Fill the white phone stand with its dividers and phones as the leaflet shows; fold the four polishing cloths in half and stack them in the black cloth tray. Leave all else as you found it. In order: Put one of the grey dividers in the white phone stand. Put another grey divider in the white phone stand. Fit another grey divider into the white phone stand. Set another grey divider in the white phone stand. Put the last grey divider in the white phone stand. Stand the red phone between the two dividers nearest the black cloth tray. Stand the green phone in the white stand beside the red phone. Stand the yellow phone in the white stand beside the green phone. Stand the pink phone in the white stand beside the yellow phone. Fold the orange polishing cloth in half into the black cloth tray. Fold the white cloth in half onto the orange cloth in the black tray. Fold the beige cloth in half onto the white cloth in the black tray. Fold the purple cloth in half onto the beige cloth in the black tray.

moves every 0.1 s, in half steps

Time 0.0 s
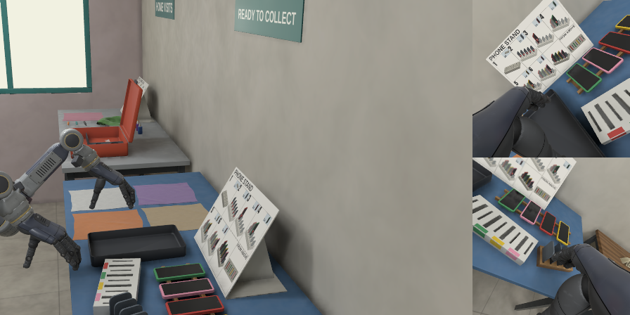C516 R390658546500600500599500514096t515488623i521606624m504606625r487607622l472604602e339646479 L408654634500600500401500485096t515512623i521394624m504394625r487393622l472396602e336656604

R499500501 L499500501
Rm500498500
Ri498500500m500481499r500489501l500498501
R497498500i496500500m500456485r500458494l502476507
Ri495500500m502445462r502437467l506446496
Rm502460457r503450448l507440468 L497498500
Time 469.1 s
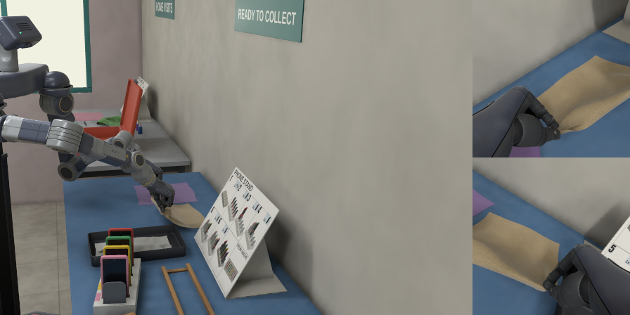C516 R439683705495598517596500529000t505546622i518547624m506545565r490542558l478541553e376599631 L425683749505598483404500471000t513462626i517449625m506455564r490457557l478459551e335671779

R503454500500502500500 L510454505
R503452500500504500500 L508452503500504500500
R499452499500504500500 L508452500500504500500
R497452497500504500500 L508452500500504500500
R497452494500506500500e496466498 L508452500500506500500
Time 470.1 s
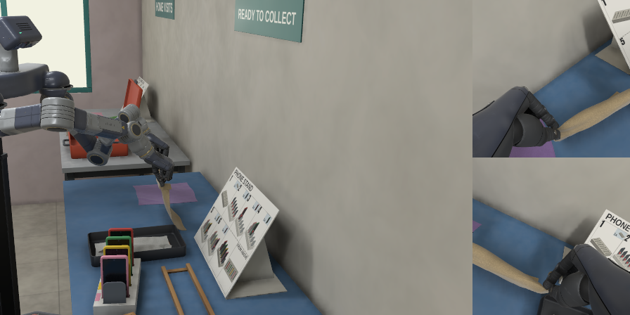C516 R439657702497598517599500517000t505546622i518547624m506545565r490542558l478541553e372582627 L431656748503599483402500483000t513462626i517449625m506455564r490457557l478459551e360658795

R488454490500512500500 L510454493500512500500e540468515
R485456489500512500500 L509454492499514499500
R484456488500514500500e483460496 L509454489499516499500
R482458486499518499500t510504500e483458499 L510458488501516499500
R479460486499518499500e486478491 L508462488501516499500
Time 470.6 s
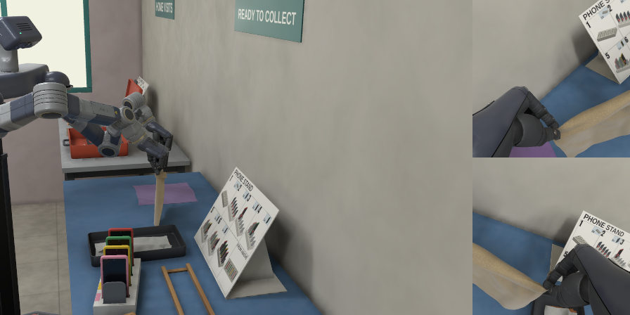C516 R435645699501599517600499503000t505546622i518547624m506545565r490542558l478541553e368572626 L434644746501599483400501497000t513462626i517449625m506455564r490457557l478459551e371649798

R482466489501514499500e491498484 L506468489500516497500
R485474489501512499500e494506484 L506474489499514499500
R488482492500510500500e498510489 L506480492499510499500
R490486495500508500500e500512492 L503486494499506499500
L500492497500504500500
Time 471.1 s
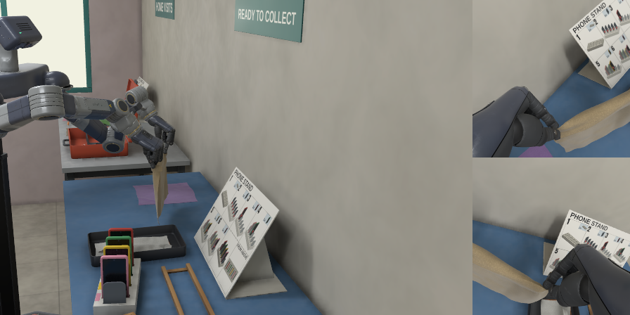C516 R432639697503598518600498493000t505546622i518547624m506545565r490542558l478541553e366573622 L436639743501598482400502507000t513462626i517449625m506455564r490457557l478459551e375645798

hold
hold
hold
hold
hold
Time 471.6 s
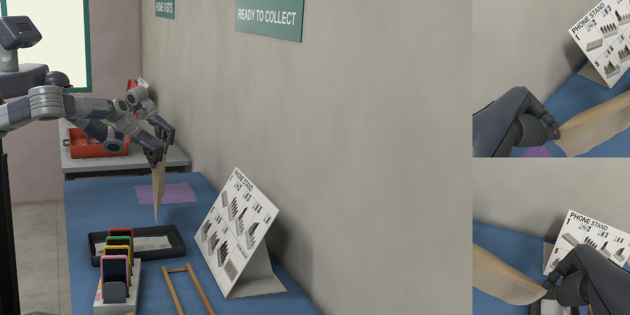C516 R432639697503598518600498493000t505546622i518547624m506545565r490542558l478541553e367573622 L436639743500598483400502507000t513462626i517449625m506455564r490457557l478459551e376644798

hold
hold
hold
hold
hold
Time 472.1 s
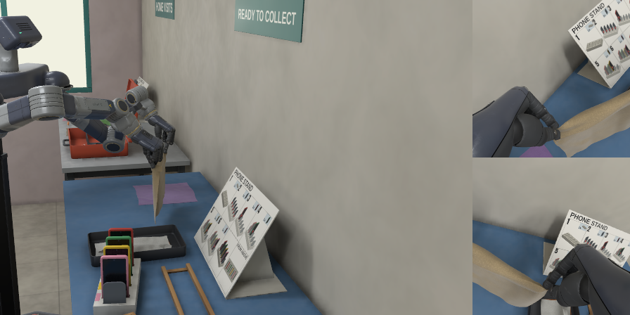C516 R432639697503598518600498493000t505546622i518547624m506545565r490542558l478541553e366573622 L436639743500598483400502507000t513462626i517449625m506455564r490457557l478459551e376644798

hold
hold
hold
hold
hold
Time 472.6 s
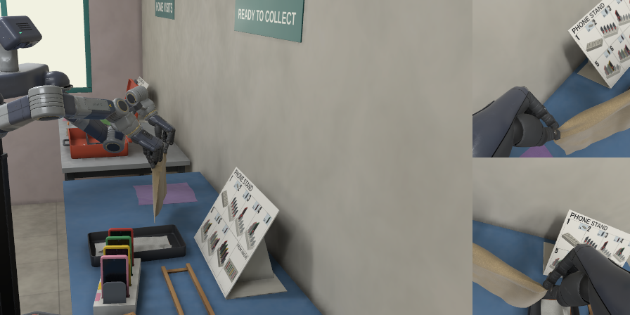C516 R432639697503598518600498493000t505546622i518547624m506545565r490542558l478541553e366573622 L436639743500598483400502507000t513462626i517449625m506455564r490457557l478459551e376644798

hold
hold
hold
hold
hold
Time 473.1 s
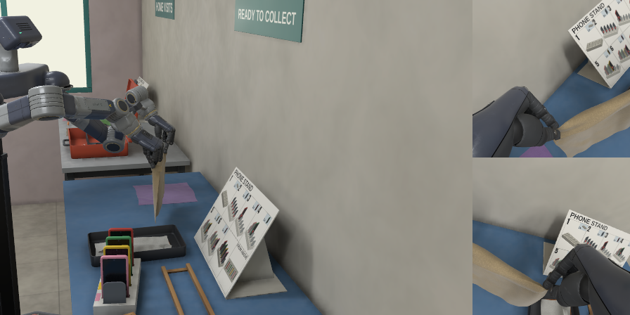C516 R432639697503598518600498493000t505546622i518547624m506545565r490542558l478541553e366573622 L436639743500598483400502507000t513462626i517449625m506455564r490457557l478459551e376644798

hold
hold
hold
hold
hold
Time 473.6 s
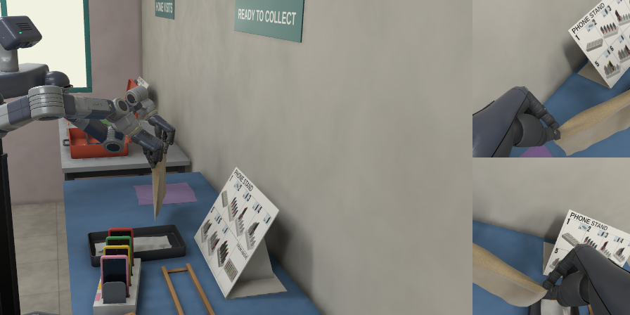C516 R432639697503598518600498493000t505546622i518547624m506545565r490542558l478541553e366573622 L436639743500598483400502507000t513462626i517449625m506455564r490457557l478459551e376644798

hold
hold
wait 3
R497498497
R495498494500504500500 L499498496500502500500
R490498492499506499500 L500498492500506500500
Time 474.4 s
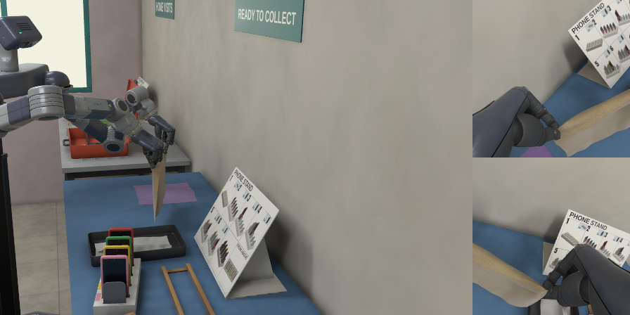C516 R432639697503598518600498492000t505546622i518547624m506545565r490542558l478541553e366573622 L436639743500598483400502508000t513462626i517449625m506455564r490457557l478459551e376644798

R486500488499508499500 L503498486500510500500
R485500484500512500500e496508490 L505498482499512499500
R482498481500516500500e498516486 L505498476500514497500
R478498479500518500500e495508486 L507498472501518499500
R474498475500522500500 L510498466500522500500
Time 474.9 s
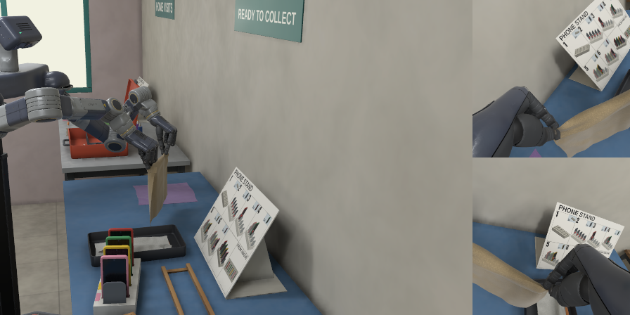C516 R428639692506598517598498480000t505546622i518547624m506545565r490542558l478541553e365574619 L438639738499599483402502521000t513462626i517449625m506455564r490457557l478459551e378643796

R473498473500524500500e493502490 L510498464499524499500
R472498472499526499500e498514489 L512498459499526499500
R470498473500526500500 L512498457500526500500
R471498475500526500500t510505500 L511496455499526499500
R470498473499526499500 L509496454499526499500
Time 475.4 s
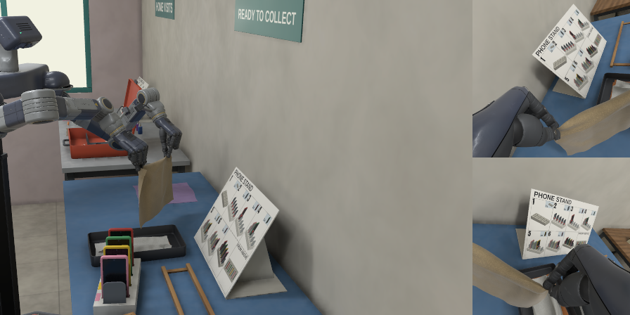C516 R421639685510598515590497457000t505546622i518547624m506545565r490542558l478541553e364574617 L442638726495598483410503544000t513462626i517449625m506455564r490457557l478459551e384639792

R469498474499526499500e500506497 L508498455499526499500
R470498476500526500500e504520496 L506498454499526499500
R471500477500526500500e506514503 L505498449499526499500
R470500479497528500500 L505498449499526499500
R468498480497526500500 L502498449499526499500
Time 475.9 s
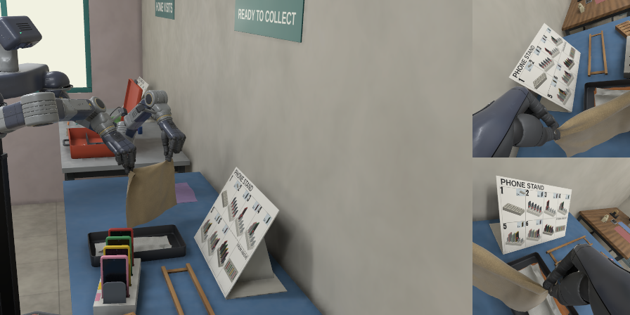C516 R414639678514598511576496435000t506545623i518547624m506545565r490542558l478541553e364576616 L444638713491598485424503565000t513462626i517449625m506455564r490457557l478459551e389636786

R468498480499526499500 L500498449497526497500
R467498479499526499500 L495498447497526497500
R467500479499526499500e502492509 L494498446497526497500
R468500480497526500500e501480513 L494500446497526497500
R467500481496526498500t510505499e502482514 L491500446497526497500
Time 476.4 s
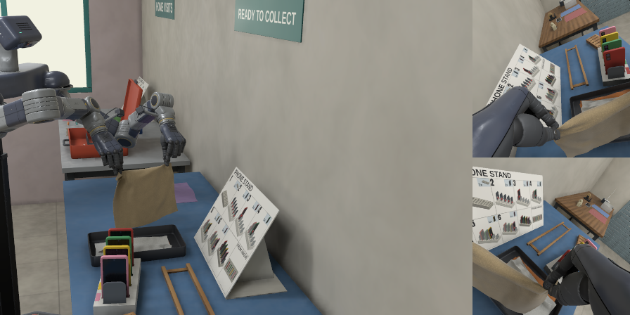C516 R405638672518598505557494418000t506545623i518547624m506545565r490542558l478541553e364574618 L444638698489598485443506582000t513462626i517449625m506455564r490457557l478459551e394632777

R467500484496526498500e505492512 L490500447497526497500
R471500486497524500500e507500510 L490498450496524498500
R475500488497522500500e507500510 L489500456497520500500
R478500490499518499500 L489500461499518499500
R480500493499514499500 L489500470497514497500
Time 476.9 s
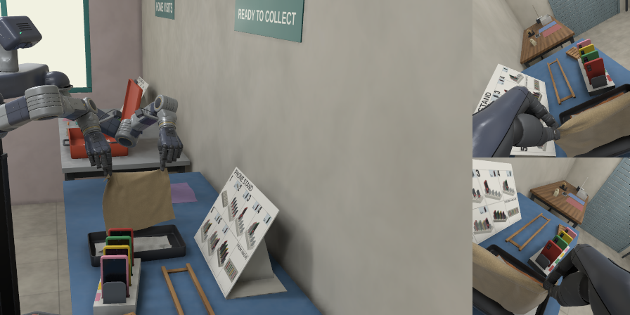C516 R398638668520598499539491408000t506545623i518547624m506545565r490542558l478541553e365572621 L442638685487598486462509592000t513462626i517449625m506455564r490457557l478459551e397629768

R483502494497512500500 L490500477496512498500
R487502495497510500500 L492500483497510500500
R492502500499508501500 L495500488
R494500500 L496500496500502500500
L497500500
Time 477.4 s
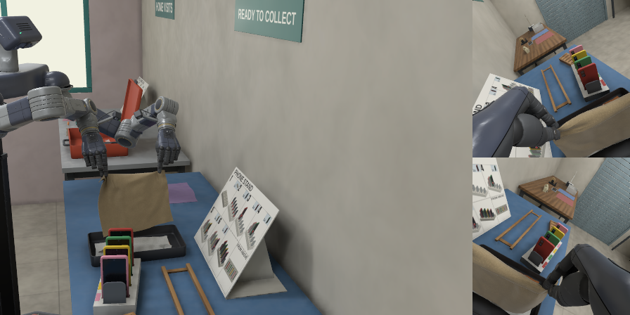C516 R396639667519598495531490405000t506545623i518547624m506545565r490542558l478541553e367573622 L440638681487598485468510594000t513462626i517449625m506455564r490457557l478459551e397629765

hold
hold
hold
hold
hold
hold
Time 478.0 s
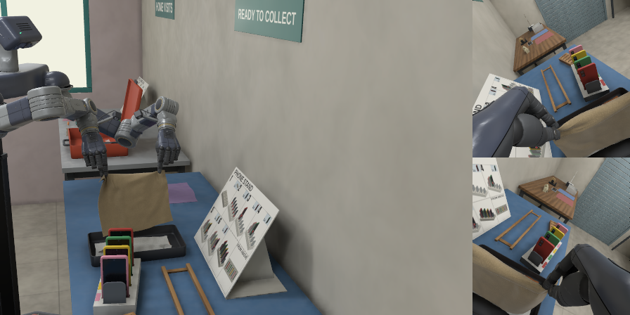C516 R396639667519598495531490405000t506545623i518547624m506545565r490542558l478541553e366573622 L440638681487598485469510594000t513462626i517449625m506455564r490457557l478459551e397629765

R497502503 L499506501
R498504504 L499512501e498502507
R501504504 L498520504
R501506504 L500524506
R500512503 L498532504
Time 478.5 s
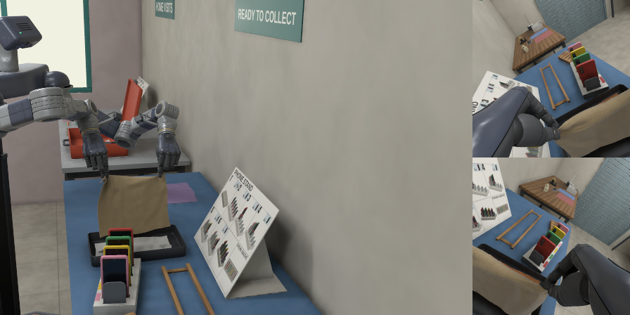C516 R396640667519598495531489406000t506545623i518547624m506545565r490542558l478541553e367574623 L440643682487598485469510594000t513462626i517449625m506455564r490457557l478459551e396631766

R500516503499500499500 L500534503499500499500
R500520497 L502536496
R502526490499500499500 L502534490497500500500
R504528483499500499500 L504532483
R505526479497500497500 L505528479499500499500
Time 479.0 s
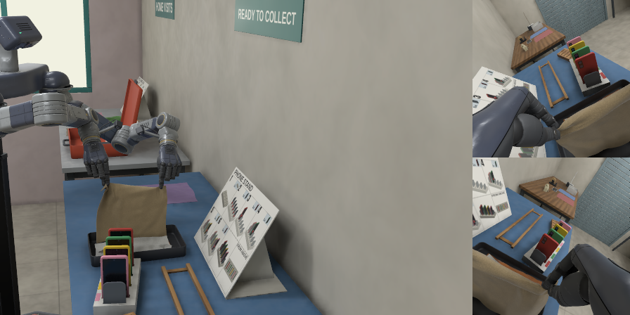C516 R398647665520598494531488406000t506545623i518547624m506545565r490542558l478541553e368578623 L442653679487598483469512594000t513462626i517449625m506455564r490457557l478459551e394635765

R507526475e495504488 L504526475497500497500
R505526473497500500500 L505526473
R505524473 L507524475497500500500
R507524475497500500500 L507524475496500498500
R507526475 L505526476
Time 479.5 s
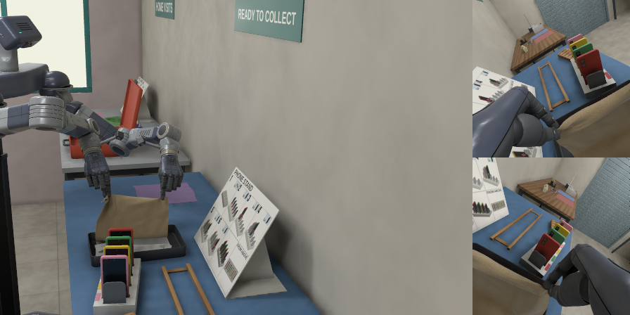C516 R400654658521597492531485406000t506545623i518547624m506545565r490542558l478541553e367580619 L444660672488597481469515594000t513462626i517449625m506455564r490457557l478459551e393637760

R505526476499500499500 L505526476499500499500
R505526476497500497500 L507526475499500499500
R505524476 L505524476497500497500
R505522479e495506491 L505522479
R504518480497500500500e497504497 L504520483497500500500
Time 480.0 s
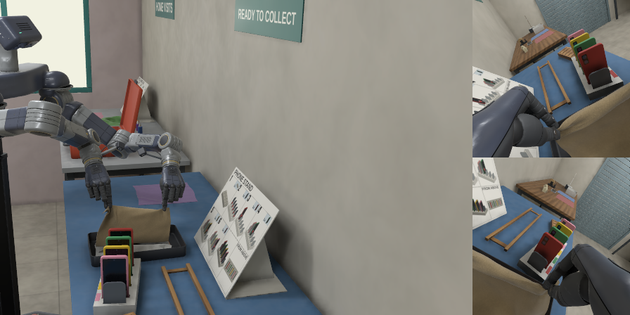C516 R402661651522597490531484406000t506545623i518547624m506545565r490542558l478541553e366583616 L446667665489597479469516594000t513462626i517449625m506455564r490457557l478459551e393637755

R503514486e497502494 L502514487
R500510492e497504494 L502508490
Re500502500
hold
R499498501
hold
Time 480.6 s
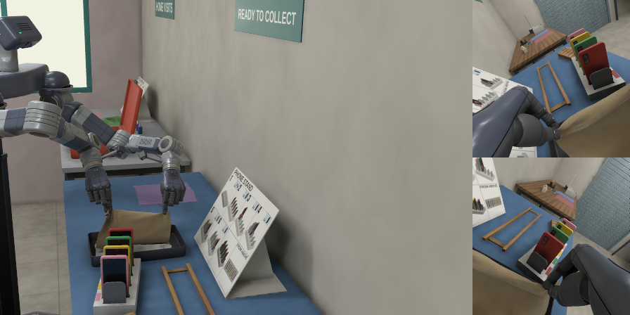C516 R402663649522597489531483406000t506545623i518547624m506545565r490542558l478541553e365583615 L447669663489597479469517594000t513462626i517449625m506455564r490457557l478459551e393637753

L499500501
R500500500
R500506497 L499504496
R500512492 L500510492499500499500
R502514487499500499500 L502516487
R502518485 L503518486
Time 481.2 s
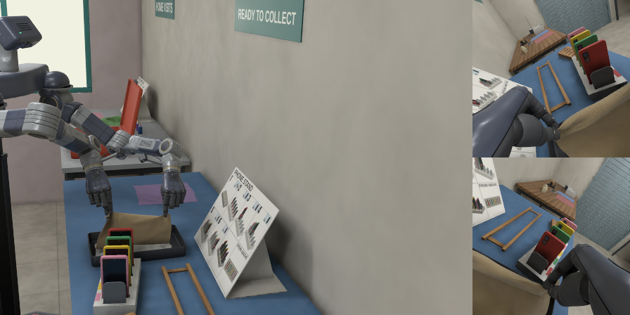C516 R403665647522597489531482407000t506545623i518547624m506545565r490542558l478541553e365585614 L447671661489597478469518594000t513462626i517449625m506455564r490457557l478459551e392637751

R504520483497500500500 L504518483499500499500
R504520483 L504520483
R502520485499500499500 L504520483497500500500
R503520486499500499500 L505518485
R505520485e500506500 L504518483499500499500
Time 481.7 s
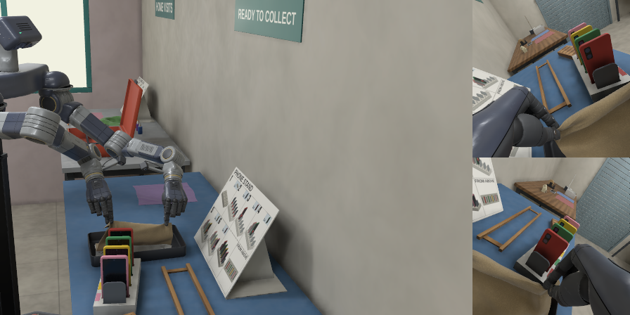C516 R405671643523597487531481407000t506545623i518547624m506545565r490542558l478541553e364588613 L449677657489597477469519593000t513462626i517449625m506455564r490457557l478459551e392636745

R504520483497500500500e499506496 L502520485497500497500
R502520485e499514496 L502522485
R503520486499500499500e495524488 L503522486497500500500
R503520486499500499500e494528487 L503520486
R502520490e496528493 L502520490
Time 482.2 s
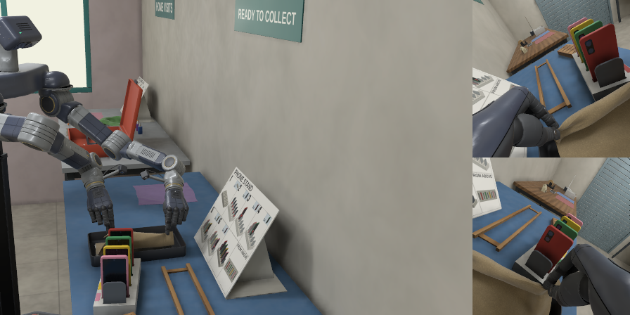C516 R406677638523596486531479407000t506545623i518547624m506545565r490542558l478541553e363592611 L450683652490596475470521593000t513462626i517449625m506455564r490457557l478459551e391634739

R497516500500500500500e496528493 L499516499501500499500
R494510511504500502500e492528488 L495510507506500500500
R493502520510500502500e489520488 L495502515510500502500
R492500524514500503500e491518490 L493498520513500505500
R490500525514500503500 L491498519514500506500
